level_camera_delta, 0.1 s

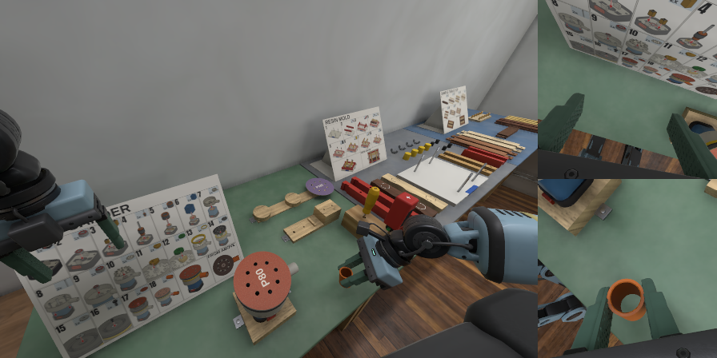R 198 493 248, -57 82 2, 13 7 99, 30. L -306 288 176, 0 100 -1, 79 0 61, 85. Base. Head -16 36. Camera 566, 0 59 80, 100 0 0

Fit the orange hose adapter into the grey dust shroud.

R495490503492523488488 L500500500 B500500500
